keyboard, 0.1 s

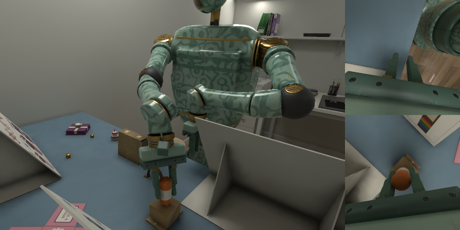R -3 367 423, 12 95 -28, -94 2 -33, 31. L 99 391 689, -1 100 0, 60 1 80, 20. Base. Camera 454, 1 34 94, 100 -4 0

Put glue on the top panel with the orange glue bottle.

R> x6
